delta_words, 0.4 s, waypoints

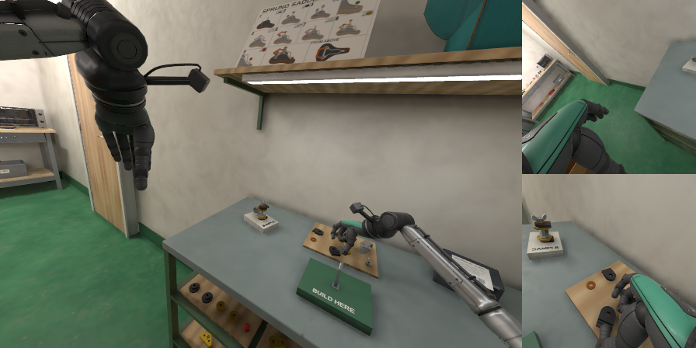R 301 382 523, -40 91 3, 6 0 100, 30, tips 16 16 107, 16 78 108, 6 44 74, -10 40 66, -21 39 60. L -218 115 324, 0 100 0, 51 0 -86, 96, tips 15 12 123, 21 -106 124, 4 -106 125, -13 -107 122, -28 -104 102. Base. Camera 1279, 3 27 96, 99 -10 0

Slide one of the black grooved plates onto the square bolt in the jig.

R down 30 near 1 tipaway 0 close 1t500500500i500500500m501500500r500500499l501500500 L right 0 B500500500
